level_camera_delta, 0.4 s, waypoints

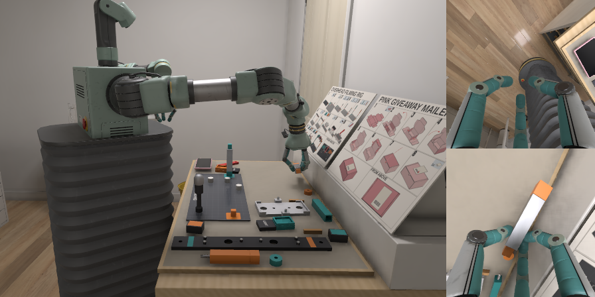R 300 375 1154, 16 98 12, 98 -14 -15, 15, tips 0 -23 146, 6 10 142, -7 10 142. L -285 253 1532, 0 100 0, 98 0 -20, 32, tips 0 24 147, 21 -12 146, -21 -12 147. Base. Camera 455, 0 25 97, 100 -1 0

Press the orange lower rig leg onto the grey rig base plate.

R433431425450499503505t500537475i486474482m517472478 L500500500500500500501i500500500m500500500 B500500500
